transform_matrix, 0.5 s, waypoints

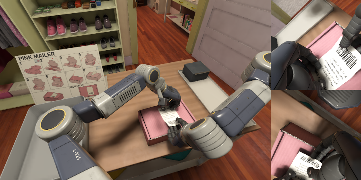R 369 -9 109, 89 -6 -46, -46 -1 -89, 21, tips 15 31 125, 21 64 126, 4 68 127, -13 64 121, -28 66 109. L 464 -5 88, -1 6 -100, -1 100 6, 22, tips 16 -26 124, 21 -62 124, 4 -64 123, -13 -68 121, -28 -70 109. Base. Camera 154 183 584, 68 -8 -73, -18 -98 -5
right matrix: -0.043 -0.459 0.887 0.369 -0.998 -0.015 -0.056 -0.009 0.039 -0.888 -0.458 0.109; gripper: 0.021; thumb: 0.015 0.031 0.125; index: 0.021 0.064 0.126; middle: 0.004 0.068 0.127; ring: -0.013 0.064 0.121; little: -0.028 0.066 0.109
left matrix: -1.000 -0.007 -0.011 0.464 -0.008 0.998 0.057 -0.005 0.011 0.057 -0.998 0.088; gripper: 0.022; thumb: 0.016 -0.026 0.124; index: 0.021 -0.062 0.124; middle: 0.004 -0.064 0.123; ring: -0.013 -0.068 0.121; little: -0.028 -0.070 0.109
base: 0.000 0.000 0.000

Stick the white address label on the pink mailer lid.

right matrix: -0.036 -0.385 0.922 0.344 -0.999 -0.010 -0.043 -0.059 0.026 -0.923 -0.385 0.129; gripper: 0.017; index: 0.021 0.063 0.126; middle: 0.004 0.064 0.126
left matrix: -1.000 -0.017 -0.009 0.440 -0.018 0.997 0.077 -0.002 0.008 0.077 -0.997 0.089; gripper: 0.029; thumb: 0.015 -0.026 0.124; index: 0.021 -0.071 0.126; middle: 0.004 -0.071 0.127
